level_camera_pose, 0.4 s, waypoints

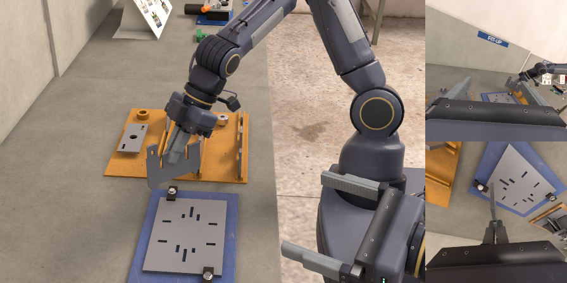R -76 584 859, -41 87 -27, 55 0 -83, 6. L 130 413 484, -84 7 54, 50 -26 82, 110. Base. Camera 736, 1 54 84, 100 -2 0
R481646465459587473555500417006 L533603371416507554550474582110 B500500500

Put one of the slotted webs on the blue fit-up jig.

R485648452475587457586500450000
